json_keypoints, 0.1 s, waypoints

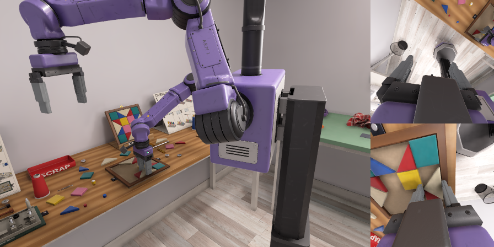R 523 -12 28, 0 0 -100, -94 33 0, 47. L 450 363 450, 0 0 -100, 0 -100 0, 94. Base. Camera -88 730 577, 43 -84 -33, -89 -44 -5
{"right": {"points": [523.2, -11.6, 147.7, 554.6, -22.9, 27.7, 491.0, -0.7, 27.8]}, "left": {"points": [449.7, 363.4, 570.0, 449.6, 306.4, 450.0, 449.7, 420.4, 450.0]}, "base": [0.0, 0.0, 0.000]}

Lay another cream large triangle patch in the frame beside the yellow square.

{"right": {"points": [523.6, -11.4, 148.3, 559.7, -24.3, 28.2, 486.7, 1.2, 28.4]}, "left": {"points": [449.7, 362.9, 570.0, 449.7, 305.9, 449.9, 449.8, 419.9, 450.0]}, "base": [0.0, 0.0, -0.001]}
